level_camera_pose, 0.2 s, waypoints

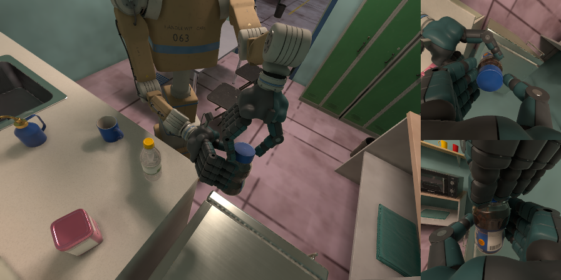R 157 507 302, 75 -3 -66, -65 -23 -72, 70, tips 0 -49 180, 43 47 184, 14 47 184, -14 47 184, -43 47 184. L 170 417 322, -4 97 -25, 100 1 -8, 57, tips 0 42 179, 43 -41 183, 14 -41 183, -14 -41 183, -43 -41 183. Camera 1690, 13 78 62, 99 -16 0
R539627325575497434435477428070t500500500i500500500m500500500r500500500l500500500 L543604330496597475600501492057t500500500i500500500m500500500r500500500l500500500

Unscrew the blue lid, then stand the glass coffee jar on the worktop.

R539627326575497434435476427055t500530493i500486498m500485498r500486498l500485497 L543604330497597475564522573043t500473492i500514498m500515497r500515497l500514498
